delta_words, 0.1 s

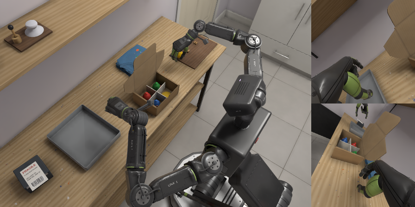R 168 1099 1100, -9 99 -5, -88 -10 -46, 23, tips 15 28 124, 24 66 125, 7 66 126, -10 41 66, -21 39 60. L -161 1017 675, -30 91 29, 65 42 -63, 49, tips 15 -3 124, 15 -90 125, 6 -43 74, -10 -40 66, -22 -39 60. Base. Camera 2015, 2 82 57, 100 -3 0

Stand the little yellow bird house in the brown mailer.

R right 7 down 7 away 52 tipaway 1 cw 2 tipright 1 close 1t500500500i500500500m500500500r500500500l500500500 L right 0 tipaway 0t500500500i500500501m500500500l500500499 B500500500
